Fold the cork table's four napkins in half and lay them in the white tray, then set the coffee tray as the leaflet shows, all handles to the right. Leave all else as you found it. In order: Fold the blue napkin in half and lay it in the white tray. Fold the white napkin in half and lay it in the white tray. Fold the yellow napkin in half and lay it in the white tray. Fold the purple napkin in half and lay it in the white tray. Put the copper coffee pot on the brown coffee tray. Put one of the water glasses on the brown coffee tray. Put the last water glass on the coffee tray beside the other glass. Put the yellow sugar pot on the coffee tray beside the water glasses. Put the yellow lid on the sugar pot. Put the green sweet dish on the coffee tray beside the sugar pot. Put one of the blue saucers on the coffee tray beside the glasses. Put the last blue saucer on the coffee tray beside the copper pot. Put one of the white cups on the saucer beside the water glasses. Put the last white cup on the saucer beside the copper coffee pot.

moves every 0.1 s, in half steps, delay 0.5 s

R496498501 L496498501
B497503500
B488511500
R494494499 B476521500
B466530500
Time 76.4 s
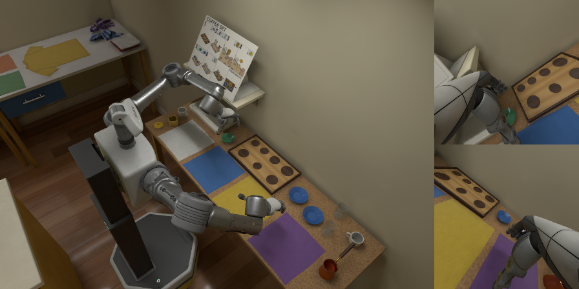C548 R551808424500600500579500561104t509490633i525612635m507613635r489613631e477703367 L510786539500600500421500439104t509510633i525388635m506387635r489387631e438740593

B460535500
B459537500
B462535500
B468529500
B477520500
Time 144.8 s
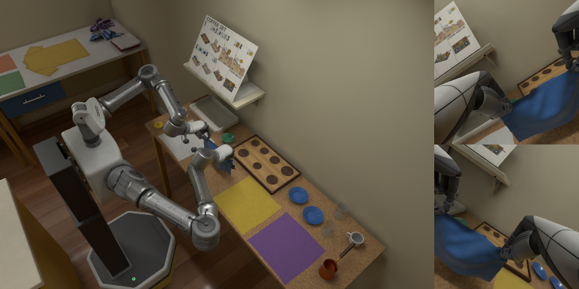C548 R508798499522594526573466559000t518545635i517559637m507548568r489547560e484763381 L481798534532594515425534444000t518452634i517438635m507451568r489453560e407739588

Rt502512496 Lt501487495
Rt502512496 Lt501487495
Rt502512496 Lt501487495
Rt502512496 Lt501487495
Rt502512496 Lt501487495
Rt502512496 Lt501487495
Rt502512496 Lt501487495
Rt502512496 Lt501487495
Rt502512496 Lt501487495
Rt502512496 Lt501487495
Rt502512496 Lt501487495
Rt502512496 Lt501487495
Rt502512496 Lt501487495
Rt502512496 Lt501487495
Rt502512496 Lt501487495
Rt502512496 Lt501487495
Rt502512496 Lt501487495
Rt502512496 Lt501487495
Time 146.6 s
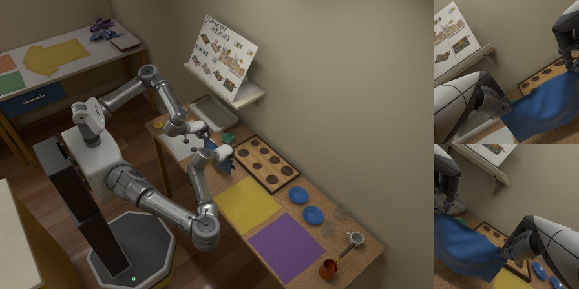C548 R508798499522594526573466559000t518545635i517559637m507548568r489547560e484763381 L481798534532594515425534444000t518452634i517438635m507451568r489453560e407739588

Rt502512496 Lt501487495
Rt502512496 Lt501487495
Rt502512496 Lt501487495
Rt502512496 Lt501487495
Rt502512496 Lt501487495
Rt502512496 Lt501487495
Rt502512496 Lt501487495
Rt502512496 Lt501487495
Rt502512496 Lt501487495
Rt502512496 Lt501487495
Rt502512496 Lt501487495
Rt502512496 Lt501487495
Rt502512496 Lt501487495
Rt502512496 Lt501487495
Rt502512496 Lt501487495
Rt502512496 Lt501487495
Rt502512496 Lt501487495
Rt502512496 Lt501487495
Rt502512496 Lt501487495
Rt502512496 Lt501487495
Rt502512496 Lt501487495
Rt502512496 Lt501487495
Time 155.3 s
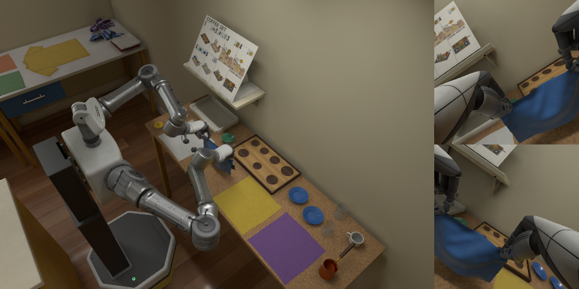C548 R508798499522594526573466559000t518545635i517559637m507548568r489547560e484763381 L481798534532594515425534444000t518452634i517438635m507451568r489453560e407739588

Rt502512496 Lt501487495
Rt502512496 Lt501487495
Rt502512496 Lt501487495
Rt502512496 Lt501487495
Rt502512496 Lt501487495
Rt502512496 Lt501487495
Rt502512496 Lt501487495
Rt502512496 Lt501487495
Rt502512496 Lt501487495
Rt502512496 Lt501487495
Rt502512496 Lt501487495
Rt502512496 Lt501487495
Rt502512496 Lt501487495
Rt502512496 Lt501487495
Rt502512496 Lt501487495
Rt502512496 Lt501487495
Rt502512496 Lt501487495
Rt502512496 Lt501487495
Rt502512496 Lt501487495
R496498503t502512496 L497498505t501487495
R492498514502500500500t502512496 L493498516502500500500t501487495
R489496527t502512496 L489500527502502498500t501487495
R485496540502500498500t502512496 L487500537502502498500t501487495
R483498548503500495500t502512496 L485498548502500498500t501487495
R482498552503500495500t502512496 L482496554503500495500t501487495
R482498554503500495500t501512496 L482498554503500495500t501487495
R481498557503500495500t501511496 L481498557503500495500t501487495
R481498557503500495500t501512496 L481498557t501487495
R480498555503500495500t501505498i501494498m500500501e518526570 L481498557504500497500t501487495
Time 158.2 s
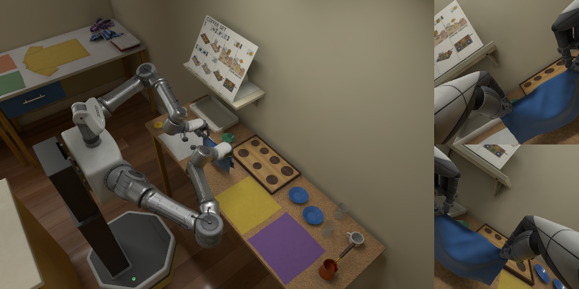C548 R506798504523593527573465558000t518545635i517559637m507548568r489547560e488768387 L480798539533593515425535445000t518452634i517438635m507451568r489453560e403739592

R480498555m500499504r500498503 L482498554503500495500t501487495e456510535
R480498555503500495500t501506498i501493498m500499506r500498505 L482498554503500495500t501487495
R481500557503502495500t501508498i502492498m500500504 L481500557503500495500t501487495
R481498557503502495500t501504499i501495499m500500502 L481498557t501487495
R480498555503500495500t501503499i501496499m500500502r500499502 L482498556504500497500t501487495
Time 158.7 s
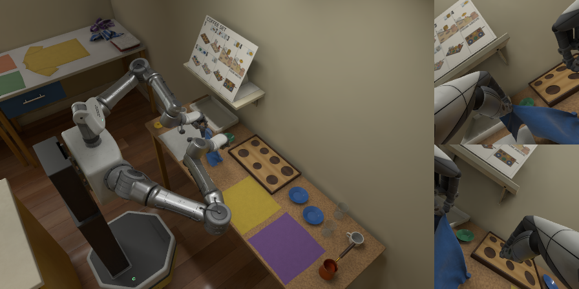C548 R503798519526592530572461557000t518545635i518556636m507548568r489547560e495779405 L476798554536592517426539445000t518452634i517438635m507451568r489453560e392738602

R480498555503500495500t501502499i500497499m500500503r500499503e502510565 L482498556503500495500t501487495
R480496555504500497500m500500504r500499503 L482498554503500495500t501487495
R480498555504500497500t501504498i500497499r500500502 L480498555503500495500t501487495
R480498555505500495500t501504498i500498499 L481500557t501487495
R482498554r500500501 L482500556501502496500t501487495
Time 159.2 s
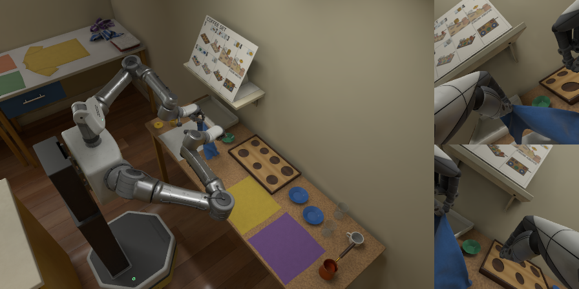C548 R498798535530590532571457556000t518545635i518557636m507547573r489545565e498785424 L472798570539590520427543447000t518452634i517438635m507451568r489453560e380739611

R482498554503500495500t501504499i501500500 L484498554503502495500t501487495
R482500554503500495500t500504499i500501500m500500501r500500501e491504557 L482498554503500495500t501487495
R482498554505500495500r500500501e489502557 L482498554503500495500t501487495
R482498552505500495500t501503499e486504556 L482498554503500495500t501487495
R482498552505500495500i500501500m500500501e484508554 L484498556503500495500t501487495
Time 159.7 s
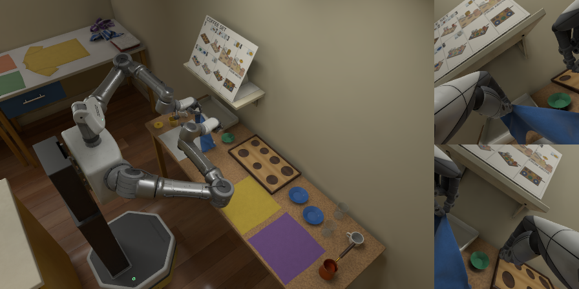C548 R494798550533588535569453554000t517543635i518555635m506547578r489544569e498788442 L468798585542588522429547448000t518452634i517438635m507451568r489453560e366740617

R484498554506500497500r500500501e484504552 L486498556503500495500t501487495
R488498555504500497500 L488498553503500495500t501487495
R490498555 L490498555t501487495
R492500554502500498500 L493500556502500498500t501487495
R496500554 L497500556t501487495
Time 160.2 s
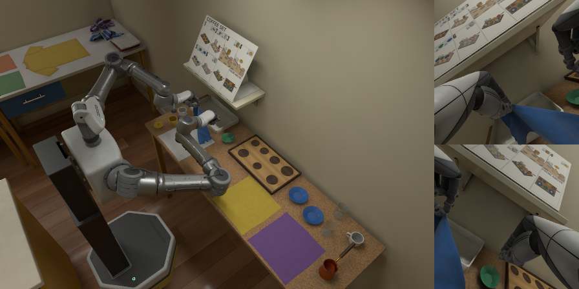C548 R490798566536585537568448553000t517542635i518555635m506547579r489544570e496789458 L464798601546586524430551450000t518452634i517438635m507451568r489453560e352740621

R502498553e485490540 L500498553t501487495
R504498544r500500499 L504498544t501487495
R505498534 L505498536t501487495
R503500524 L503498526t501487495
R501498516 L501498516t501487495
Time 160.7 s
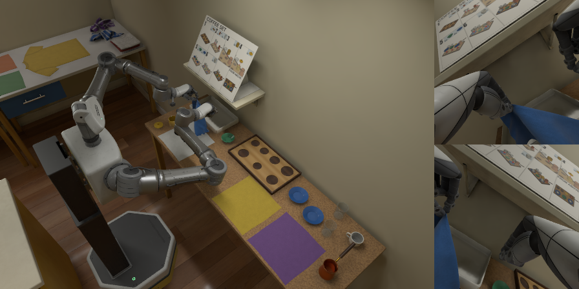C548 R487798581539584538566446551000t517542635i518554635m506547580r489544571e491790472 L462798617548584526432554451000t518452634i517438635m507451568r489453560e342741623

Lt501487495
Lt501487495
Lt501487495
Ri500502500 Lt501487495
R500498498 L500498498t501487495
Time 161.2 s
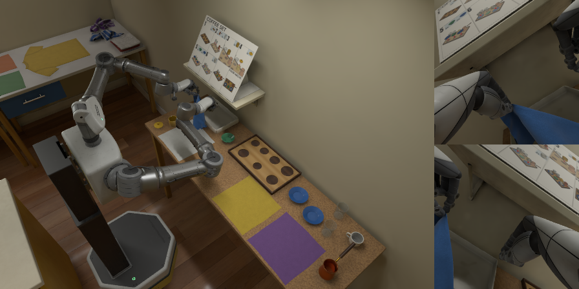C548 R488799593539584539566446551000t517542635i518554635m506547580r489544570e487788481 L463799629549584526432555451000t518452634i517438635m507451568r489453560e340742623

Lt501487495
Lt501487495
Lt501487495
Lt501487495
Lt501487495
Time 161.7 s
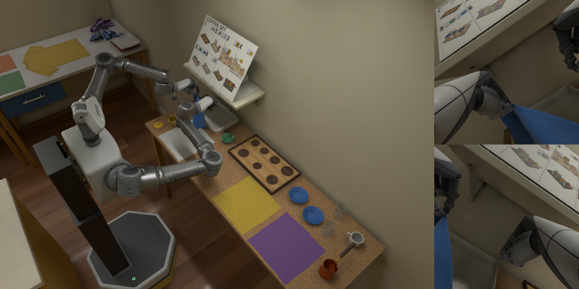C548 R488798594539584539566445551000t517542635i518554635m506547580r489544570e487788481 L463799630549583526432555451000t518452634i517438635m507451568r489453560e339742623

Lt501487495
Lt501487495
Lt501487495
Lt501487495
Rt501503498 Lt501487495
Lt501487495
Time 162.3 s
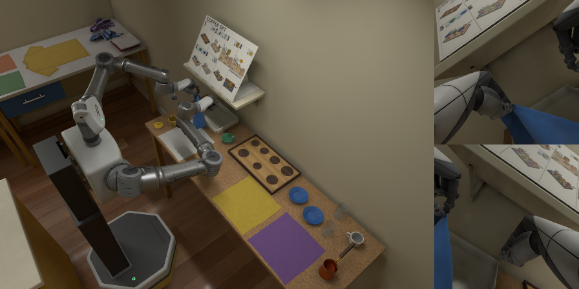C548 R488798595539584539566445551000t517542635i519555635m506547580r489544570e487788482 L463799630549583526432555451000t518452634i517438635m507451568r489453560e339742623

Ri500501500m500500499 Lt501487495
Rt501506498i500499499m500500498r500500499 Lt501487495
Rm500500497r500500497 Lt501487495
Rm500500497 Lt501487495
Ri500501500m500500497r500501497 Lt501487495
Rt501506499i501501500 Lt501487495
Rm500500498 Lt501487495
Rt501505499 Lt501487495
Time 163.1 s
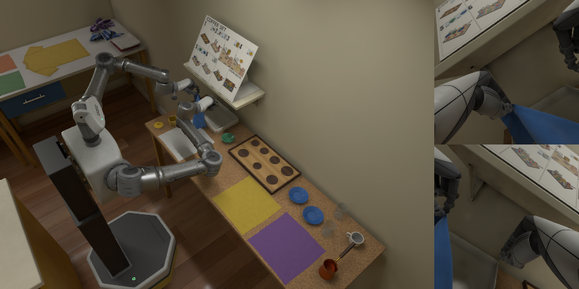C548 R488798595539584539566445551000t517541634i519553635m506547578r489544569e487788482 L463799630549583526432555451000t518452634i517438635m507451568r489453560e339742623

Rt501504498i500502500m501500500 Lt501487495
Rt501503498i500503500m500500502r500499501 Lt501487495
Rt501504498i500502500 Lt501487495
Ri500501500m500500501 Lt501487495
Rm500500499r500500499 Lt501487495
Rr500501499 Lt501487495
Lt501487495
Rm500500499 Lt501487495
Lt501487495
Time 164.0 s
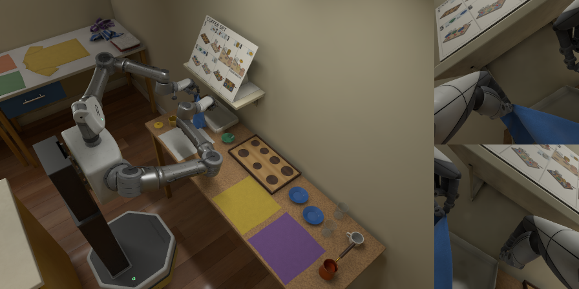C548 R488798595539584539566445551000t517541634i520554635m507547575r489544566e487788482 L463799630549583526432555451000t518452634i517438635m507451568r489453560e339742623

Lt501487495
Ri500502500 Lt501487495
Ri500502500 Lt501487495
Ri500502500 Lt501487495
Ri500502500 Lt501487495
Ri500502500 Lt501487495
Ri500502500 Lt501487495
Ri500502500 Lt501487495
Ri500502500 Lt501487495
Ri500502500 Lt501487495
Ri500502500 Lt501487495
Ri500502500 Lt501487495
Ri500502500 Lt501487495
Rt501504499i500502500 Lt501487495
Lt501487495
Lt501487495
Lt501487495
R499498494t501502499i500504501 L497496494500500502500t501487495
R497498484500500502500t498488501i498517503m500500502r500499502 L491492487t501487495
R495496473t495468501i498535504m500500505r500499504 L486488478498500502500t501487495
R490496461498500502500t494461499i498541501m500500506r500499505 L477484468498500502500t501487495
R489496453i498529498e513502473 L472482461498500502500t501487495e489480496
R486496448498500502500t498488498i499516496e515498471 L471478455497500505500t501487495
R487496443496500503500t500498500i499509497e514500469 L476476450t501487495
R489496443496500503500 L484476448497500505500t501487495
R493496442i500501499 L492474447495500507500t501487495
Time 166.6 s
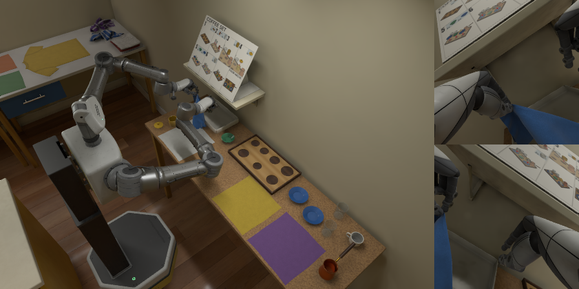C548 R488798592538584539567446551014t515528635i518569639m507547576r489544568e488788480 L461798628548584525431554451000t518452634i517438635m507451568r489453560e338741623

R499496441496500503500t500501500 L499472445494500509500t501487495
R501496443497500505500t500501500i500499500 L505470444494500511500t501487495
R505496442497500507500t500501500 L510472445494500511500t501487495
R509496441497498507500t500501500e516494448 L514472446494500509500t501487495
R511496443498498509500 L516472446493500507500t501487495
